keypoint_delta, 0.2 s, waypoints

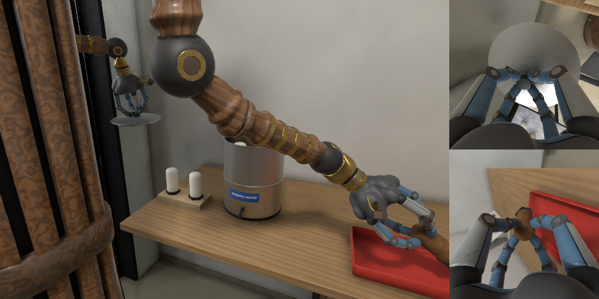R 471 379 528, 78 57 -25, -16 58 80, 39, tips 0 -29 177, 30 1 177, 1 30 178, -29 0 178. L -413 197 1174, 5 94 32, 61 23 -76, 27, tips 0 24 176, 23 0 176, 0 -23 176, -24 0 176. Camera 518, 0 31 95, 100 0 0

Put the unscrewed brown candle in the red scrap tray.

R499499501497508510503491487t500527484i461499474m499459472r542501473 L499499500492498511509504489t500478487i464495475m503535476r537500473
